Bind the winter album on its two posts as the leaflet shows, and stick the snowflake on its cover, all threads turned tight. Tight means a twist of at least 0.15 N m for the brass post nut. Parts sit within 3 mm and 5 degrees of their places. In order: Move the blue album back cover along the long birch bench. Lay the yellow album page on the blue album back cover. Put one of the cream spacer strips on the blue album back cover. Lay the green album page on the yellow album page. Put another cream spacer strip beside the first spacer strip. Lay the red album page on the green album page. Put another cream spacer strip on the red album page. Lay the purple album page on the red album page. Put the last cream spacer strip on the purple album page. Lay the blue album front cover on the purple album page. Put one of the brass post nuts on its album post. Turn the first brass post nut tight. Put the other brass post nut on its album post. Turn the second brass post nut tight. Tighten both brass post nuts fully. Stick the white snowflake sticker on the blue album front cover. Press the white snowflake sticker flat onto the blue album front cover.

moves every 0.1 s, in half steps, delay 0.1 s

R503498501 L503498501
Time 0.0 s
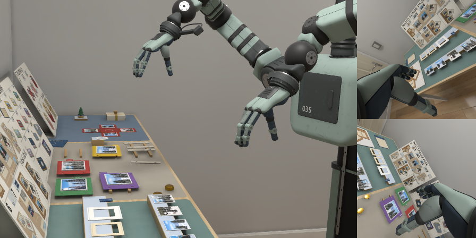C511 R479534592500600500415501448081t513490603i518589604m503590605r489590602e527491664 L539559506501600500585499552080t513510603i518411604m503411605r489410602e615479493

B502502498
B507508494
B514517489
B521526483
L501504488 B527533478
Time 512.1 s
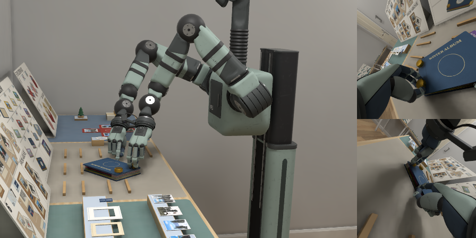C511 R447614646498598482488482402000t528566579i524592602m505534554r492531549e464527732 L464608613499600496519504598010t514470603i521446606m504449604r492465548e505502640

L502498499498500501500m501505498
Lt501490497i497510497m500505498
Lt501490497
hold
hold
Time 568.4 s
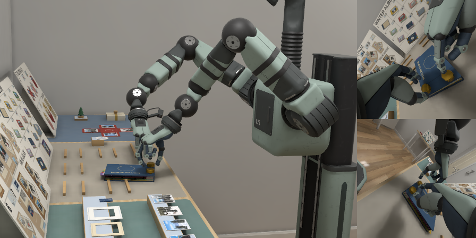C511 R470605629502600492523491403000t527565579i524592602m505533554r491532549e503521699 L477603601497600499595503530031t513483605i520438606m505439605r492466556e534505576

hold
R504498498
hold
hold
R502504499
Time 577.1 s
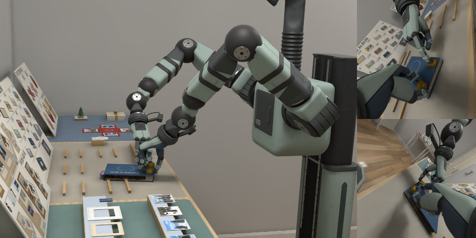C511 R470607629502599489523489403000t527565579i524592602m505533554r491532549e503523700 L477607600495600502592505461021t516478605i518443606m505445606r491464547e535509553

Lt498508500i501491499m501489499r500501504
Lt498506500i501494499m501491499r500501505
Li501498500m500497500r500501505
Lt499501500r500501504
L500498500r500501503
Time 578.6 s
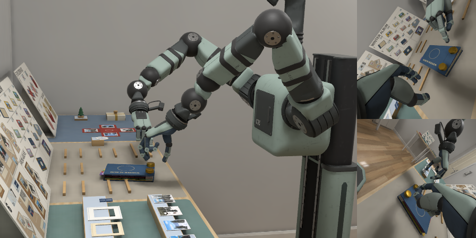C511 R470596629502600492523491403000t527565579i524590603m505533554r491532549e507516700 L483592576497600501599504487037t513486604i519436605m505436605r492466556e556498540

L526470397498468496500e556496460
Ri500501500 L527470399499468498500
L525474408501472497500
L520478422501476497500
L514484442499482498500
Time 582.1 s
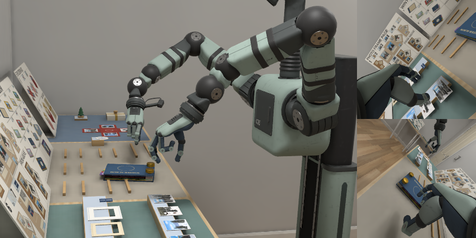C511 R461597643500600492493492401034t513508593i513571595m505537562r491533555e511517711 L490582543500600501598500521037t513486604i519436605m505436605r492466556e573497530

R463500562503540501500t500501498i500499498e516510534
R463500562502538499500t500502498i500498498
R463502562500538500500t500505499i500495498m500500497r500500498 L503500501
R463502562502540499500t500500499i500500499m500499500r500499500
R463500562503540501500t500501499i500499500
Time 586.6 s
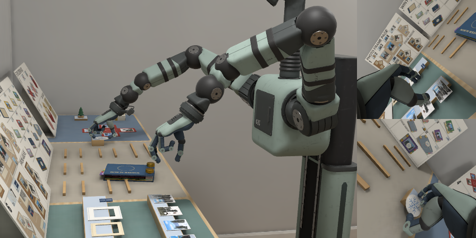C511 R424610702496600499403496478031t513510591i513569592m505536562r491534556e511530721 L491582544500600500598500521037t513486604i519436605m505436605r492466556e573497530

hold
Rt500502500i500499500
Rt500504500i500495500
R504502498t500502500i500498500r500500499
Rt500504499i500496499m500500498r500500498
Rm500500497r500500497
Rt501505499i501496499
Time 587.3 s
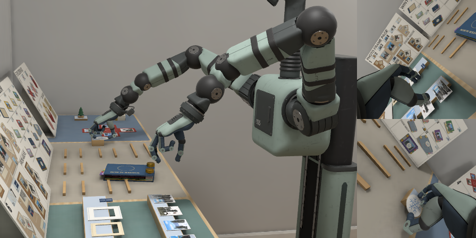C511 R424611702496600499403496478027t512512590i513567591m505536561r491534554e511530721 L491582544500600500598500521037t513486604i519436605m505436605r492466556e573497530

Rm500500497r500500498
Rr500500498
R500502500m500500497r500500498
Rt500503500r500501498
hold
R500502500502500495500
R500500500504500489500
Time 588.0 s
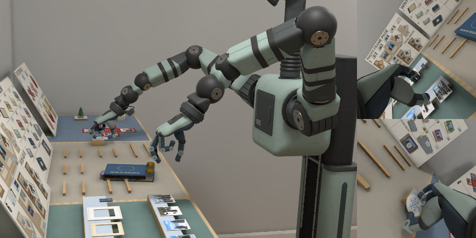C511 R424611702498600499403497477026t513513590i514567591m505536556r491535550e511530721 L491582544500600500598500521037t513486604i519436605m505436605r492466556e573497530

R499498498503500488500m500501499r500501499
R501498497503500488500
R502498499503500488500
R502498499503500488500
hold
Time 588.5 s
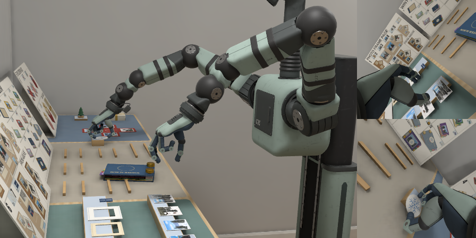C511 R424610702509600502403509478027t513513591i514566590m505537555r491536549e507529715 L491582543500600500598500521037t513486604i519436605m505436605r492466556e573497530

hold
R504502500497500508500
R504504500497500517500
R505504502495500522500
R505504502494500520500
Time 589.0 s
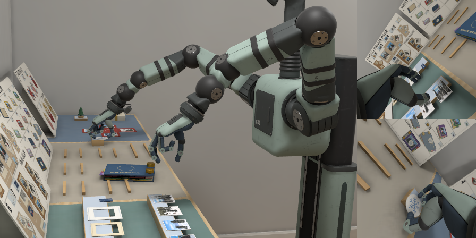C511 R424611702500600500403500478027t513513591i514566591m505537555r491536549e510529719 L491582544500600500598500521037t513486604i519436605m505436605r492466556e573497530

R504504500497500512500
hold
hold
Rt502500500i499501501m500499507r500498506
hold
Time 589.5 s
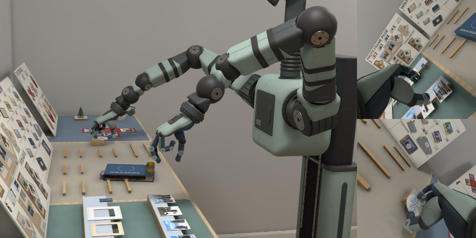C511 R424610702494600499403494478024t513514590i514563590m505537557r491535550e512530722 L491582543500600501598500521037t513486604i519436605m505436605r492466556e573497530

Rt502500501r500499505
Ri500501501
R500500500t501500501
Ri500502501
hold
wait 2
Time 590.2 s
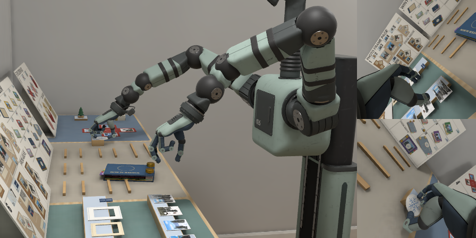C511 R424610702494600499403494477025t514514591i514565591m505536562r491534555e512530722 L491582544500600500598500521037t513486604i519436605m505436605r492466556e573497530

R502498499
R502496499i499501500
R502492499i499500500
R502490499i500499500
R502488499
R502488499t500501499
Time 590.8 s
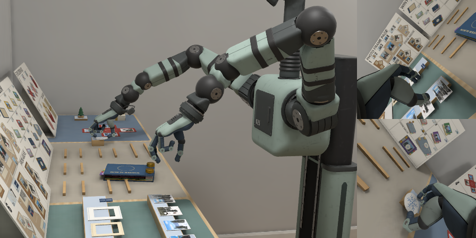C511 R424609702494600499403494478024t514514591i513565592m505536562r491534555e512529722 L490582544500600500598500522037t513486604i519436605m505436605r492466556e573497530

R502484499
R504482498
R504480498t499500500
R502480499t499499500
R502480499
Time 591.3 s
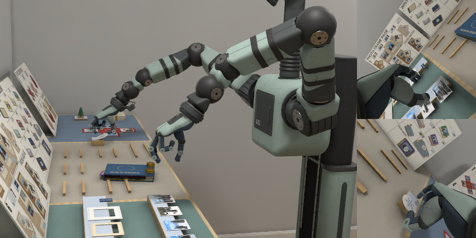C511 R424605702494600499403494477024t513515590i513565592m505536562r491534555e514527722 L490582544500600500598500521037t513486604i519436605m505436605r492466556e573497530

R502482499
R502488499
hold
hold
hold
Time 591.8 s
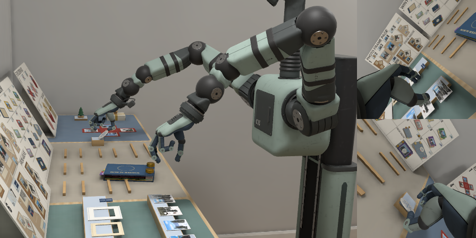C511 R424603702494600499403494478024t513514590i513565592m505536562r491534555e514526722 L490582544500600500598500521037t513486604i519436605m505436605r492466556e573497530

R502502499501500497500t500497500i500503500
R499506498t499496501i499504500
R496512497501500497500
R496516497t500498500i500502500
R499516498
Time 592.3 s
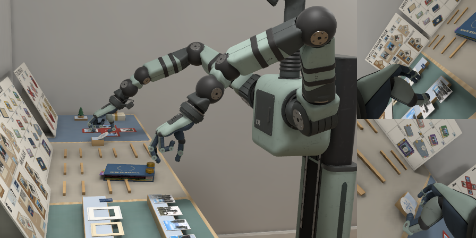C511 R423606702496600499403496478030t513510591i513569592m505536562r491534555e512527720 L490582544500600500598500521037t513486604i519436605m505436605r492466556e573497530

R502514499
R503514501
R503512501
R502508499
R502506499
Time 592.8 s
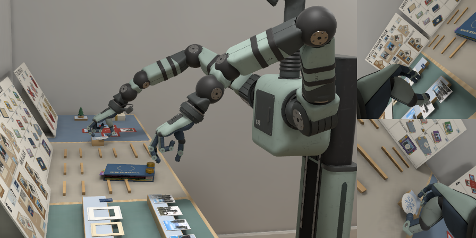C511 R423609702496600499403496478030t513510591i513569592m505536562r491534555e511529720 L490582544500600500598500521037t513486604i519436605m505436605r492466556e573497530

R502506499
R504504498
hold
hold
R503498501t499500500
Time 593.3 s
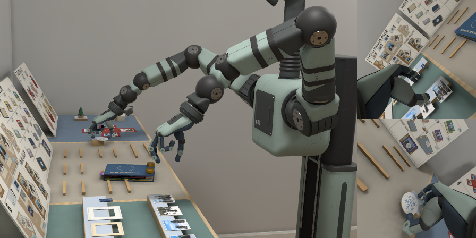C511 R423610702496600499403496478030t513510591i513569592m505536562r491534555e511529720 L490582544500600500598500521037t513486604i519436605m505436605r492466556e573497530

hold
hold
hold
R506498499
R510498497t500499500
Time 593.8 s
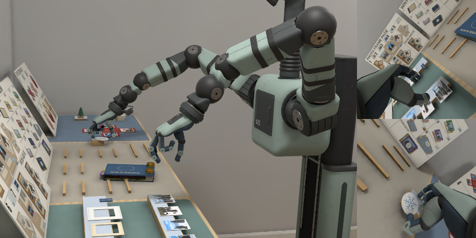C511 R423610702496600499403496478030t512510591i513569592m505536562r491534555e511529720 L490582544500600500598500521037t513486604i519436605m505436605r492466556e573497530

R511498495499498503500
R507498492
R504498489500500500500
R503498488
hold
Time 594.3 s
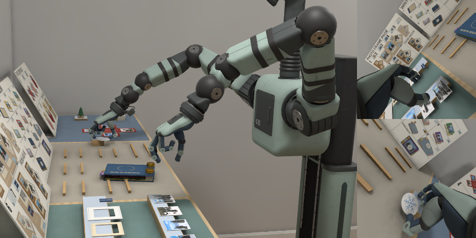C511 R425610700496600499403496477031t512509591i513569592m505536562r491534555e511529721 L490582544500600500598500521037t513486604i519436605m505436605r492466556e573497530

hold
Ri500501500
Rt501500500
hold
hold
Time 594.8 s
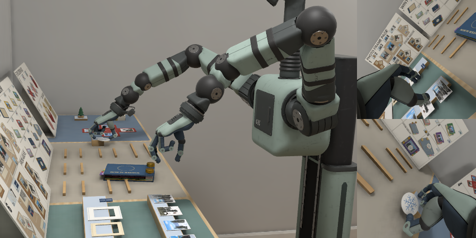C511 R425610700496600499403496477031t513509591i513570592m505536562r491534555e511529721 L490582544500600500598500521037t513486604i519436605m505436605r492466556e573497530

hold
hold
R502500499
hold
R502502499
Rt499500500
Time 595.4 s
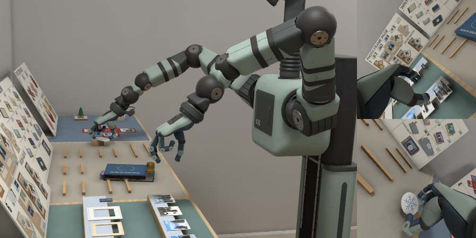C511 R425611700496600499403496477031t513509591i513569591m505536562r491534555e511529721 L491582544500600500598500521037t513486604i519436605m505436605r492466556e573497530

hold
hold
R503502501
Ri499500500
hold
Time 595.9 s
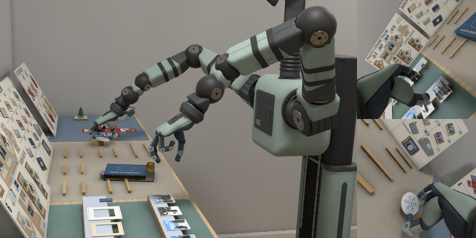C511 R425611700495600499403495477031t512509591i513569591m505536562r491534555e511529721 L491582544500600500598500521037t513486604i519436605m505436605r492466556e573497530

hold
R501500502
R500500504
R497500508
R494498512
